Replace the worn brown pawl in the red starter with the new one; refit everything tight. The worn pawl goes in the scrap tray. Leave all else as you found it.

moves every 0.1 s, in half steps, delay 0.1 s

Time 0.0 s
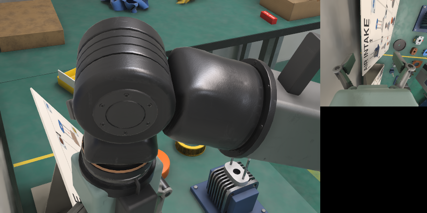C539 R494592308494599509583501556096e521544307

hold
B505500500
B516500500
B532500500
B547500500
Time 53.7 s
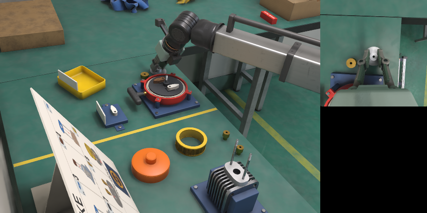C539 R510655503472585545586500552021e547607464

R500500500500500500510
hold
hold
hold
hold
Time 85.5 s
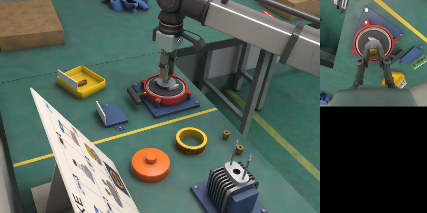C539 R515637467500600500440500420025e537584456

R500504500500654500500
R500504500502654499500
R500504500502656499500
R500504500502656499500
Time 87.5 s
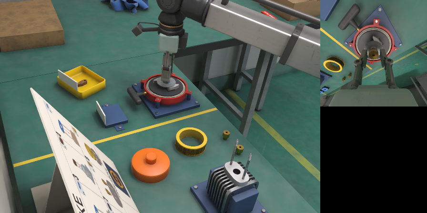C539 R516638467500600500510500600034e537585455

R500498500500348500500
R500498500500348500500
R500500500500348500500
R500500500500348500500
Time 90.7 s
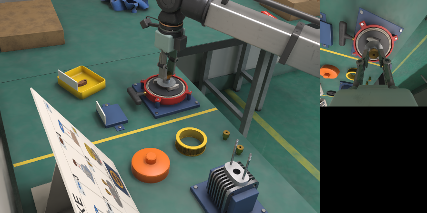C539 R515637467500600500564500577025e537584455

hold
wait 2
R500500500500548500500
R500500500500594500500
R500500500500634500500
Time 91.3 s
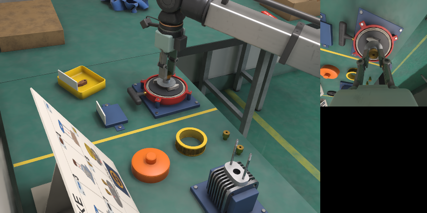C539 R515637467500600500567500574024e537584455

R500500500500646500500
R499500498500652500500
R499500498500652500500
R499500498500654500500
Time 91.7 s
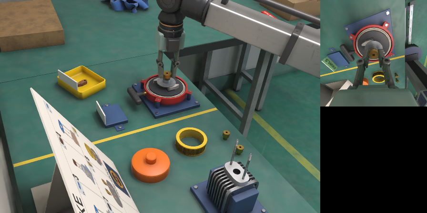C539 R515637467500600500600500509024e537584455

R499500498500654500500
R499500498501654502500
R499500498501654502500
R499500498501652502500
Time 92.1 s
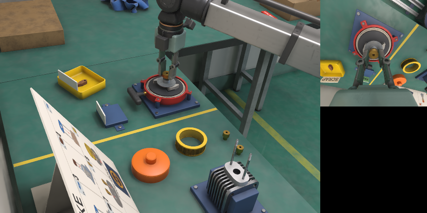C539 R516638467500600500573500432024e537584455

R499500498500652500500
R498500501500652500500
R498500501500654500500
R498500501500654500500
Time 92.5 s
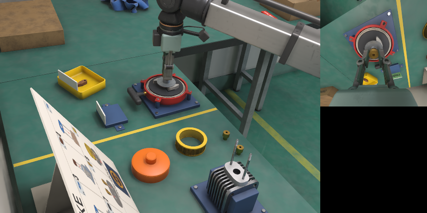C539 R516638467500600500499500400024e537584455

R497500499500654500500
R497500499500654500500
R497500499500654500500
R498500501500654500500
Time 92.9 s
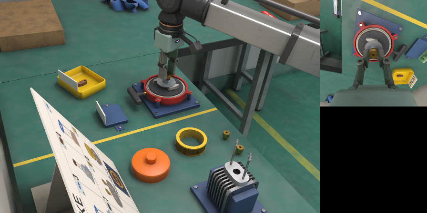C539 R516638467500600500425500434024e537584455

R498500501500654500500
R500500500502654499500
R500500500502654499500
R500500500502652499500
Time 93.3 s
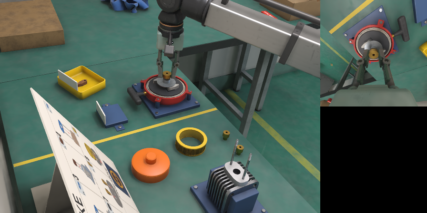C539 R515638467500600500401500512024e537584455

R500500500500652500500
R500500500500654500500
R500500500501654502500
R500500500501654502500
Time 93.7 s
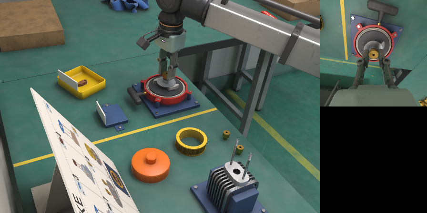C539 R515638467500600500442500582024e537584455

R500500500500646500510
R500500500500606500500
R500500500500562500500
hold
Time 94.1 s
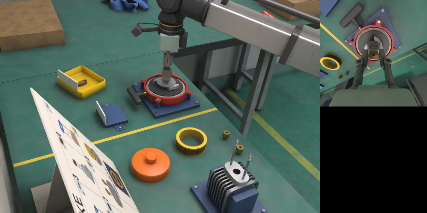C539 R515638467500600500517500599035e537584455

hold
hold
hold
R500500500500454500500
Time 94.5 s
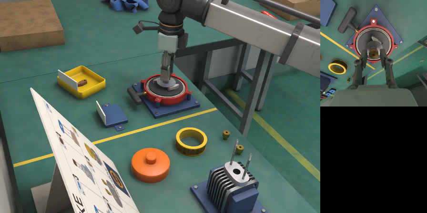C539 R515638467500600500528500596035e537584455

R500500500500406500500
R500500500500368500500
R500500500500352500500
R500500500500348500500
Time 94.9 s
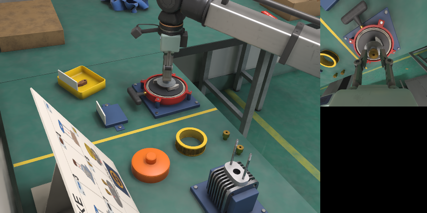C539 R515638467500600500491500600034e537584455

R500500500500346500500
R500500500500348500500
R500500500500348500500
R500500500500348500500
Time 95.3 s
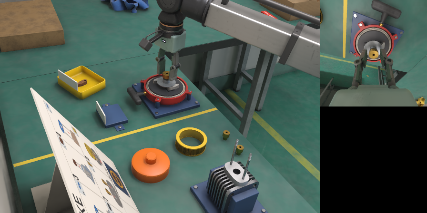C539 R515638467500600500420500560034e537584455

R500500500500346500500
R500500500500346500500
R500500500500346500500
R500500500500346500500
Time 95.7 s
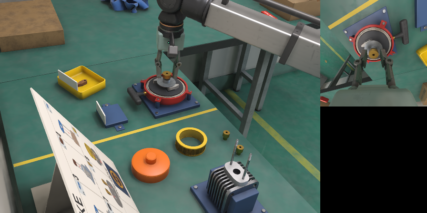C539 R515638467500600500402500481034e538584455

R500500500500346500500
R500500500500346500500
R500500500502348499500
R500500500502348499500
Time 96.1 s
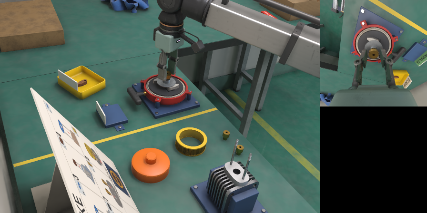C539 R515638467500600500448500414034e538584455

R500500500500348500500
R500500500500346500500
R500500500500346500500
R500500500500346500500
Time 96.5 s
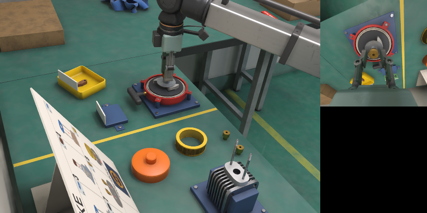C539 R515638467500600500529500404034e538584455

R499500498500346500500
R500500500500346500500
R500500500500346500500
R500500500500348500500
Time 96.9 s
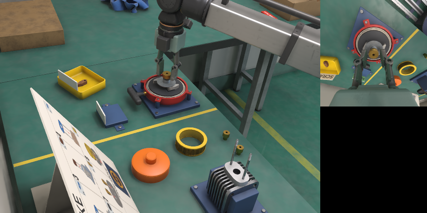C539 R515638467500600500591500458034e538584455

R500500500500348500500
R500500500500348500500
R500500500500354500500
R500500500500392500500
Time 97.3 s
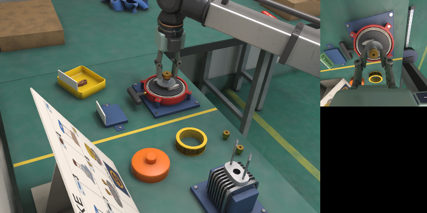C539 R515638467500600500592500539034e537584455

hold
hold
R500500500500492500466
hold
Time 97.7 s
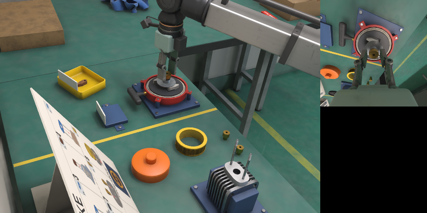C539 R515638467500600500565500576034e537584455

hold
hold
hold
hold
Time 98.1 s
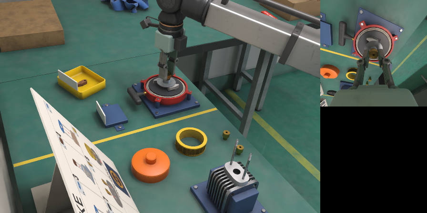C539 R515638467500600500564500577024e537584455

R500500500500548500500
R500500500500594500500
R500500500500632500500
R500500500500646500500
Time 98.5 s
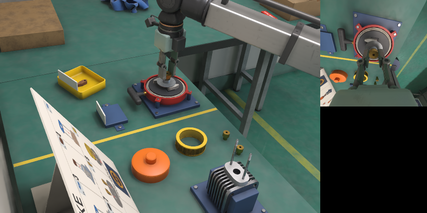C539 R515638467500600500583500556024e537584455

R500500500500652500500
R499500498500654500500
R499500498500654500500
R499500498500654500500
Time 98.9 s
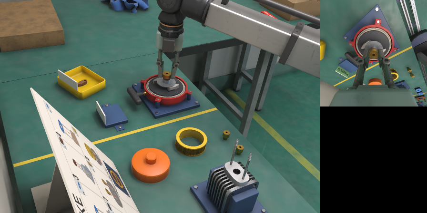C539 R516638467500600500597500477024e538584456

R500500500500652500500
R500500500500652500500
R500500500500654500500
R500500500500654500500
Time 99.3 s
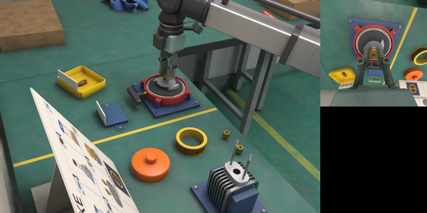C539 R516638467500600500549500413024e538584455

R499500498500654500500
R499500498500654500500
R499500498500654500500
R500500500500654500500
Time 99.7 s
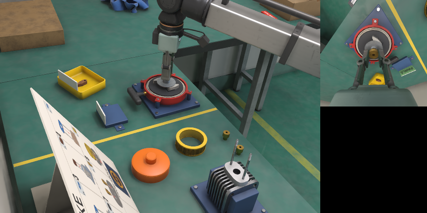C539 R516638467500600500467500405024e538584455

R498500501500652500500
R498500501500652500500
R500500500500654500500
R500500500500654500500
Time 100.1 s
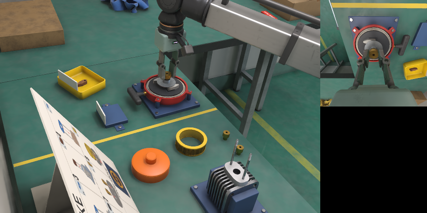C539 R516638467500600500408500460024e538584455

R500500500500654500500
R500500500500654500500
R500500500500654500500
R500500500500654500500
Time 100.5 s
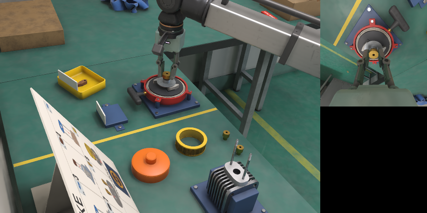C539 R515638467500600500409500542024e537584455

R500500500500654500500
R500500500500654500500
R500500500500654500500
R500500500500646500510
